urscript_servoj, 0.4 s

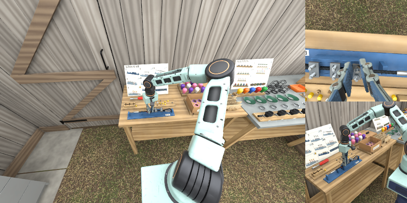R joints 37 64 67 106 -69 63 41, 509 84 82, 1 0 -100, -30 95 0, 18. Torso joints 439. Base. Camera 0 126 725, 68 -8 -73, -12 -99 0
servoj([0.6386, 1.1153, 1.1725, 1.8447, -1.1987, 1.0923, 0.7142])
rq_move(222)
set_torso([0.439])
set_base([0.000, 0.000, 0.0000])

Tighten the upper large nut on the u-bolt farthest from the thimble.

servoj([0.6695, 1.1827, 1.2353, 1.8290, -1.2540, 1.1598, 0.0395])
